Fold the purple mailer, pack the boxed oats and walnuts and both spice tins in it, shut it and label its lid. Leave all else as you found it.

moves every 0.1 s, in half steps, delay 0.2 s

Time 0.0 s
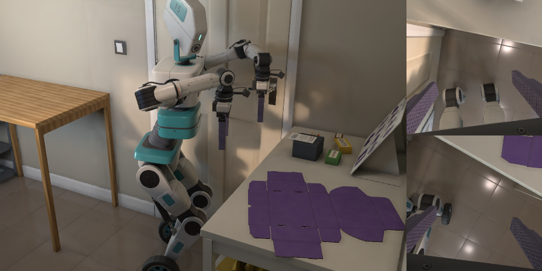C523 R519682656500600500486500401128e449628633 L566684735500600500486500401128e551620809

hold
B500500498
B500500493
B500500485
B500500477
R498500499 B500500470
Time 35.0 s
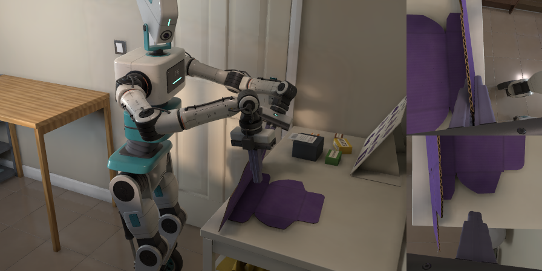C523 R542672557516599503585488448000e459626563 L551682628462582458409476535003e536638718

L487498506484500459500
L480502507481502454500
L473508509480502452500
L470514512480502452500
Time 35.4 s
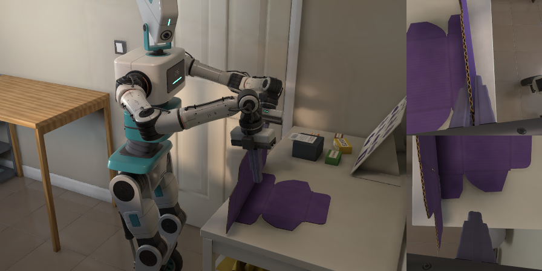C523 R542672557516599503585488448000e459626563 L549682629485585450406504535003e539644735

L467522513480502452500
L465528512480504452500
L466532510481504454500
L466536510482502457500
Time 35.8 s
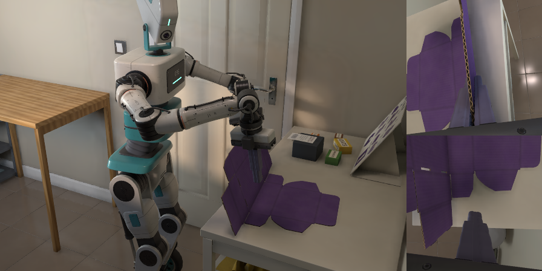C523 R542672557516599503585488448000e459626563 L541686632521574436419549531003e538652748

L469538509482502457500
L473538509482502457500
L476536508482502459500
L475532510482500457500
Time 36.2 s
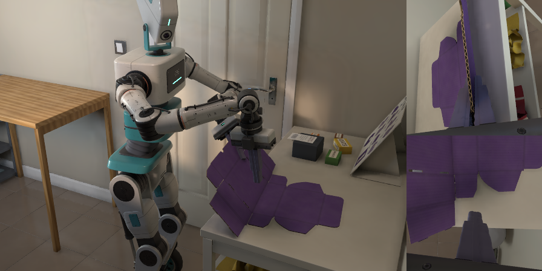C523 R542672557516599503585488448000e459626563 L535693634540557428438575524003e530666754

L477530510483500455500e449556521
L476526508481500454500e450548519
L477524508482500452500
L476524508483502450500
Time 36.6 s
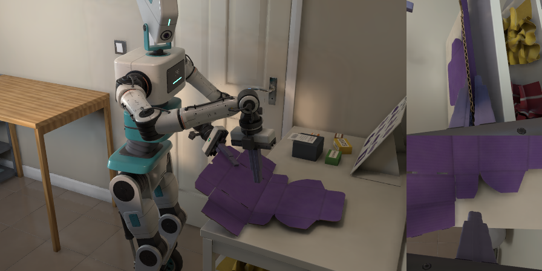C523 R542672557516599503585488448000e459626563 L529701637555531422466593513003e519679759

L481518505481502450500
L484510502481500450500e472524478
L489506500481500450500e482518463
L490502498482500452500e485514460
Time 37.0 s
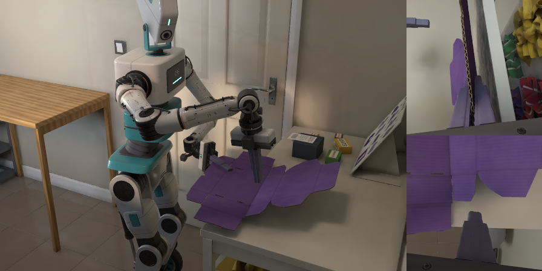C523 R542672557516599503585488448000e459626563 L525706638560498420502600499003e510686758

L494500500489500472500
hold
L500496500501500498500
hold
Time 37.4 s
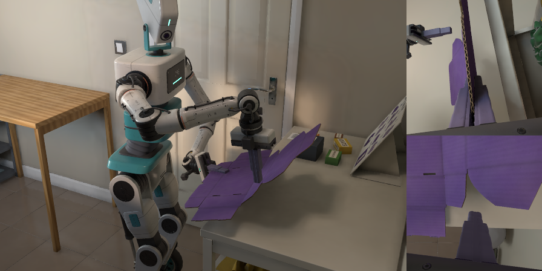C523 R542672557516599503585488448000e459626563 L523707638556474422528595489003e508688753

R500506500504498500500
R503524499516492498500 L500500500498500499500
R506542496526486493500
R508550495531484493500
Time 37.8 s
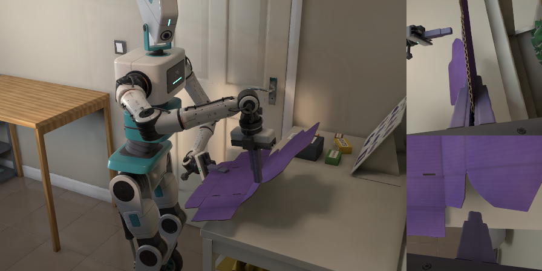C523 R542673557516599506586489449000e459627563 L523707638556475421529595490003e508688753

R508552495531484493500 L500498500498500499500
R509556499531482493500 L502498501
R509562504527484491500
R515570517517490494500
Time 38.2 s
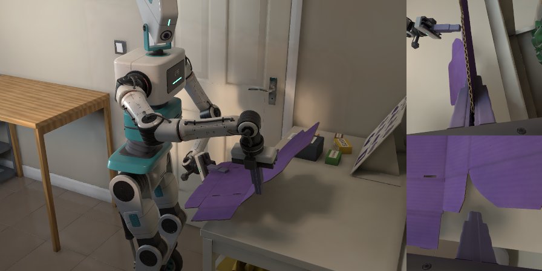C523 R544684556519593530591495458000e464632565 L523707638556474421529595489003e508688753

R511568526507496498500
R496540526e481518495
R479506522496500500500e455504478
R464474516493500502500
